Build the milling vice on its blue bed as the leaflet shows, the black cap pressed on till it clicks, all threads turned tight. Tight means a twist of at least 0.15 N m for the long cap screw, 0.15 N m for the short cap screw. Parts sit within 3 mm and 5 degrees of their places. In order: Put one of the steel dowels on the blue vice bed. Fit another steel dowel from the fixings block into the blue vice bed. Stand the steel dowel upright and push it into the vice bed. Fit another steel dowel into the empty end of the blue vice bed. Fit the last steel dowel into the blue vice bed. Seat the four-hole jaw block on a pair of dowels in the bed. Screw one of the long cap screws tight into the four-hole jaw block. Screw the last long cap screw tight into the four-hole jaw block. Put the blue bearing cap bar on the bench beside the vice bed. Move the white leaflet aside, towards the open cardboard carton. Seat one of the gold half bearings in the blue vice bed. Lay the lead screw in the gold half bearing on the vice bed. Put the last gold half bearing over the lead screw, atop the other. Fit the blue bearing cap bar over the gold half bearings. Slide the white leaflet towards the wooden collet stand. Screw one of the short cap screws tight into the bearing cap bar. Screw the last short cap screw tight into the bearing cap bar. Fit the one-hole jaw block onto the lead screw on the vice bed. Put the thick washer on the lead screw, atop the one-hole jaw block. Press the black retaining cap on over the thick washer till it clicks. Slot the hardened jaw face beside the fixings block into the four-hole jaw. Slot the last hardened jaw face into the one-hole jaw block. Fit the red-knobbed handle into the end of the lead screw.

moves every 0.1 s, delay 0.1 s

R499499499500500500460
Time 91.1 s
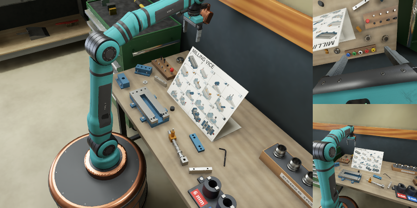C544 R550685576500600500450500587110

R496505502500501501460
R491514506499503502460
R481527514499507502460
R470538522499512501462
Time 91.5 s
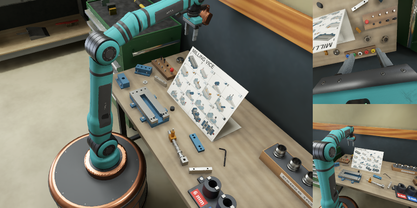C544 R549688577499600499452500588054

R457545529500516500500
R448546533501518498500
R442545535501519498500
R439544536501520498500
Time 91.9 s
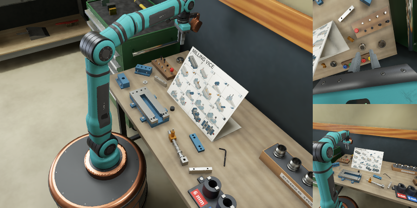C544 R535703587499600499468500595026

R437545535499520507500
R436548535498518520500
R442553531497516528500
R450557526498513528500
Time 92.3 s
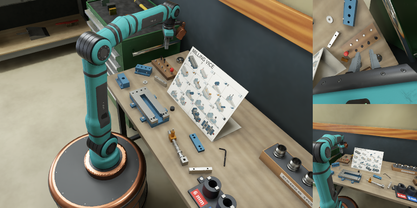C544 R514718599489599499490500599026

R463552518499510521500
R477543510500506512500
R488529504
R495515500501502502500
